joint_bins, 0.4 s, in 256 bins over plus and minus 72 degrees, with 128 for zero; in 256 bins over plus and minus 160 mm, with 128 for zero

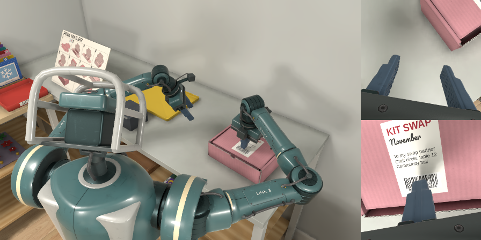R joints 87 58 -73 99 -93 95 64, 499 -299 104, 17 6 -98, -40 -91 -12, 0. L joints 93 11 -73 76 -96 77 -9, 555 -70 175, 29 -43 -85, -94 -31 -16, 59. Torso joints 263. Base. Camera -407 -361 882, 76 26 -60, 31 -95 -2

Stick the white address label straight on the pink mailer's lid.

131 133 131 130 131 132 124 93 128 128 128 128 128 128 128 138 128 128 128 128
